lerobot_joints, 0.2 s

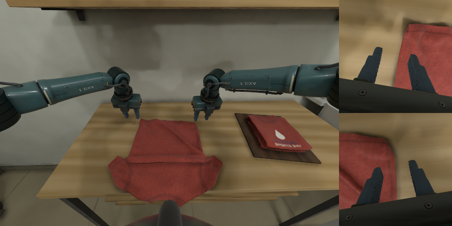R joints 105 27 -117 80 -81 64 41, 578 -147 883, 20 4 -98, 15 -99 -1, 43. L joints 93 32 -97 77 -94 76 41, 589 177 885, 19 -1 -98, -8 -100 0, 43. Torso joints 330. Base. Head 0 38. Camera 116 0 1271, 79 0 -62, 0 -100 0
{"right_j1.pos": 104.5, "right_j2.pos": 27.2, "right_j3.pos": -116.6, "right_j4.pos": 80.0, "right_j5.pos": -80.7, "right_j6.pos": 64.1, "right_j7.pos": 41.4, "right_grip.pos": 39, "left_j1.pos": 92.7, "left_j2.pos": 32.1, "left_j3.pos": -97.3, "left_j4.pos": 77.5, "left_j5.pos": -94.0, "left_j6.pos": 76.4, "left_j7.pos": 41.4, "left_grip.pos": 39, "t1.pos": 329.9, "forward.pos": 0.0, "left.pos": 0.0, "turn_left.pos": 0.0, "pan.pos": 0.1, "tilt.pos": 38.0}

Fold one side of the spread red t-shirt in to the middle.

{"right_j1.pos": 104.4, "right_j2.pos": 24.7, "right_j3.pos": -116.3, "right_j4.pos": 75.8, "right_j5.pos": -81.3, "right_j6.pos": 63.3, "right_j7.pos": 44.5, "right_grip.pos": 41, "left_j1.pos": 94.3, "left_j2.pos": 28.8, "left_j3.pos": -99.2, "left_j4.pos": 71.9, "left_j5.pos": -93.2, "left_j6.pos": 73.9, "left_j7.pos": 43.5, "left_grip.pos": 42, "t1.pos": 322.4, "forward.pos": 0.1, "left.pos": 0.0, "turn_left.pos": 0.0, "pan.pos": 0.1, "tilt.pos": 37.9}
